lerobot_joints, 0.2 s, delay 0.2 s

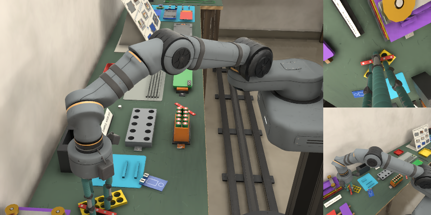R joints -9 -30 64 54 -20 74 -88, 600 336 22, 0 0 -100, 96 27 0, 35. Torso joints 721. Base. Camera 388 1011 762, 6 -84 -54, -100 -7 0
{"j1.pos": -8.7, "j2.pos": -30.2, "j3.pos": 63.8, "j4.pos": 53.7, "j5.pos": -20.4, "j6.pos": 73.7, "j7.pos": -87.6, "grip.pos": 27, "t1.pos": 721.3, "forward.pos": 0.0, "left.pos": 0.0, "turn_left.pos": 0.0}

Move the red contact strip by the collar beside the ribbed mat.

{"j1.pos": -8.7, "j2.pos": -30.2, "j3.pos": 64.1, "j4.pos": 53.7, "j5.pos": -20.3, "j6.pos": 73.3, "j7.pos": -87.4, "grip.pos": 19, "t1.pos": 721.2, "forward.pos": 0.0, "left.pos": 0.0, "turn_left.pos": 0.0}
